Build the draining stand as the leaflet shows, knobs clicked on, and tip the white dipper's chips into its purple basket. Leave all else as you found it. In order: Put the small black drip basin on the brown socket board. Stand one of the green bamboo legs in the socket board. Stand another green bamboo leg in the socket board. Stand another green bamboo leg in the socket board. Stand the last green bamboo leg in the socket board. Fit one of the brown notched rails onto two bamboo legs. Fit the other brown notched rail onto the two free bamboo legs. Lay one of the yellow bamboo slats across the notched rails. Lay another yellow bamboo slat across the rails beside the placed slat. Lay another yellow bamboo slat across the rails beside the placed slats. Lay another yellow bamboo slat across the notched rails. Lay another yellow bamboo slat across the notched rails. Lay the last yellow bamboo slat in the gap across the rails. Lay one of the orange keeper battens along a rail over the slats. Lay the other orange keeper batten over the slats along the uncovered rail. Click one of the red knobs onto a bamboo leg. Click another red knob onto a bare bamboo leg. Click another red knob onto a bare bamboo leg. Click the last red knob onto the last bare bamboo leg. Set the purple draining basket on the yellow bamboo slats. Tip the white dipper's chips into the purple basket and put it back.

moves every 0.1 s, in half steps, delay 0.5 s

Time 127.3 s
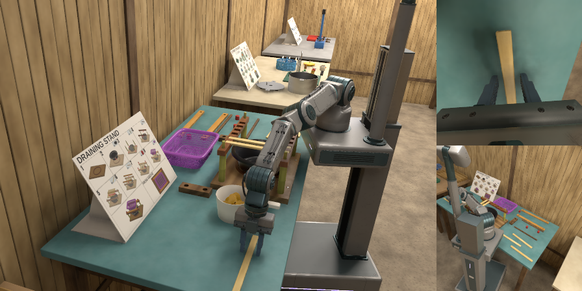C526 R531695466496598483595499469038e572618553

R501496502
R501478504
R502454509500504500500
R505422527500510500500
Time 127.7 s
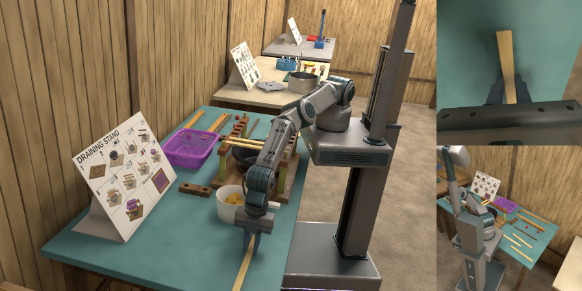C526 R531695466495598482595499469019e572616553

R511402549499518498500e464364553
R515392569499526498500e470350569
R520398581502530499500
R522410592502536499500
R524422604502540499500
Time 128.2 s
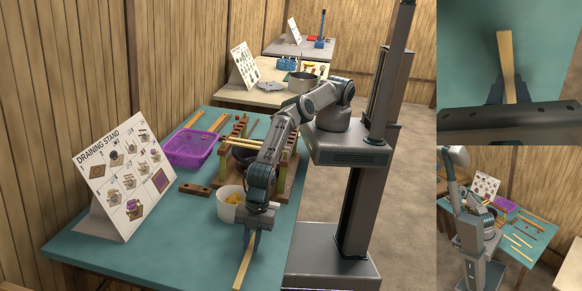C526 R531689467495598482595499467019e569605556

R525428611502542499500
R525432614502542499500
R526432612502544499500
R525434614502544499500
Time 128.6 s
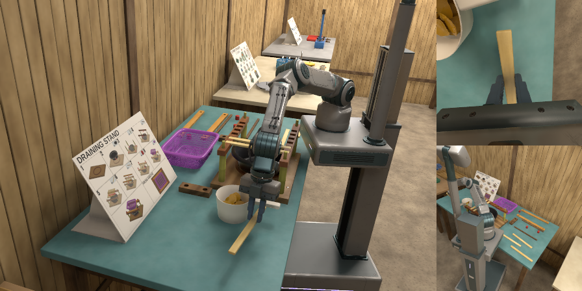C526 R534668481491598483587499451019e566575571

R526436612502544499500
R526442615500544497500
R527456620499546498500
R530474625500550500500
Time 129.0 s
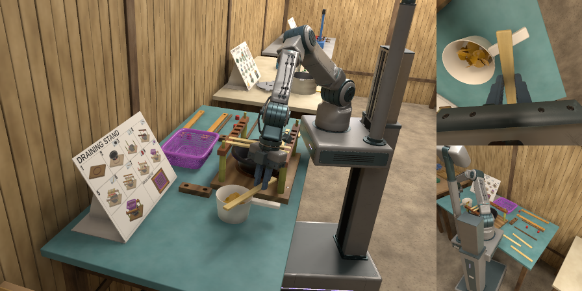C526 R539654503487598487569499428019e574551586

R532488628502550499500
R531494630502550499500
R528496629502550499500
R530496628502550499500
